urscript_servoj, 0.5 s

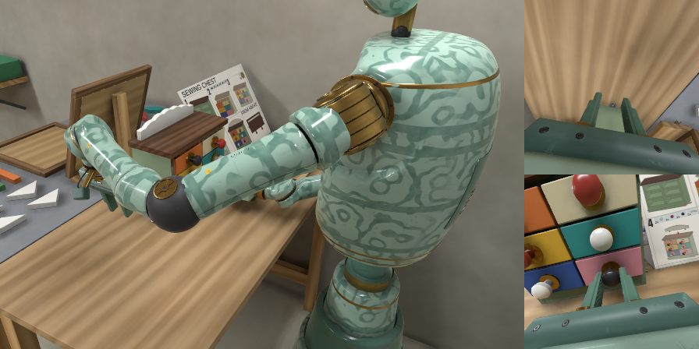R joints 7 4 -47 85 -70 -49 -75, 485 -22 65, 99 7 -10, 8 -100 0, 28. L joints 55 47 -47 77 111 -109 -32, 520 338 144, 2 -26 -97, 100 8 0, 35. Torso joints 416. Base. Camera -162 887 716, 43 -76 -49, -86 -51 5
servoj([0.1267, 0.0716, -0.8275, 1.4769, -1.2217, -0.8580, -1.3009]) # right
rq_move(191) # right
servoj([0.9669, 0.8252, -0.8198, 1.3365, 1.9460, -1.9034, -0.5498]) # left
rq_move(173) # left
set_torso([0.416])
set_base([0.000, 0.000, 0.0000])

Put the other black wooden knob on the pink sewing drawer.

servoj([0.1398, 0.0664, -0.8246, 1.4602, -1.2211, -0.8525, -1.2970]) # right
rq_move(255) # right
